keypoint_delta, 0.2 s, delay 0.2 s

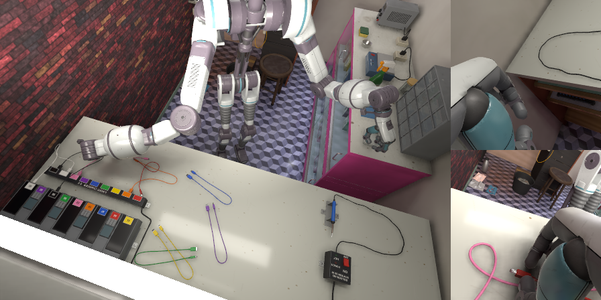R -522 1102 615, -9 99 6, 57 1 82, 4, tips 25 40 133, 27 76 135, 9 54 93. L 758 900 568, 1 100 0, -54 1 84, 2, tips 24 -42 133, 27 -75 135, 9 -54 93. Base. Camera 1102, 4 86 50, 100 -5 0

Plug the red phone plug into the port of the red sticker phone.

R507504511502500503497500496t500500500i500500500m500500499 L500501500498499504502499497t500500500i499500499m500500501 B500500500
